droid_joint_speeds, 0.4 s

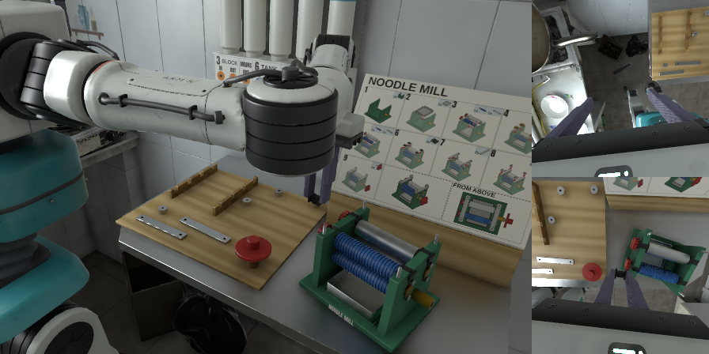R joints 59 92 -56 109 -88 92 26, 351 -482 207, 0 1 -100, -16 -99 -1, 24. L joints 132 55 -95 116 -54 105 -115, 331 230 406, 0 0 -100, 0 -100 0, 128. Torso joints 401. Base. Camera -250 -695 578, 77 42 -47, 49 -87 2

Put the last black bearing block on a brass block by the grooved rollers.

[-0.14, 0.08, -0.13, -0.27, 0.00, -0.25, -0.01, 1.00, 0.00, 0.00, 0.00, 0.00, 0.00, 0.00, 0.00, 0.00, 0.000, 0.000, 0.000, 0.000]
